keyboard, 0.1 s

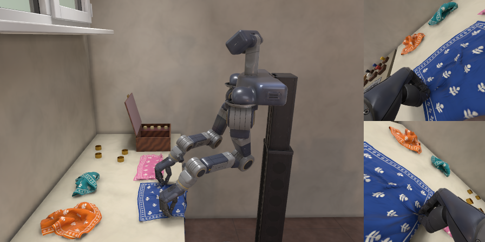R -98 723 1280, -1 100 0, -100 -1 -8, 0, tips 16 33 123, 21 46 124, 5 44 124, -12 47 122, -27 49 109. L -57 724 1035, -1 100 0, 99 1 14, 0, tips 14 -40 124, 21 -45 124, 5 -48 126, -13 -47 122, -28 -49 110. Base. Camera 1542, 0 29 96, 100 0 0

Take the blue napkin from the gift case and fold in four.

R> r5 L> a1 r4
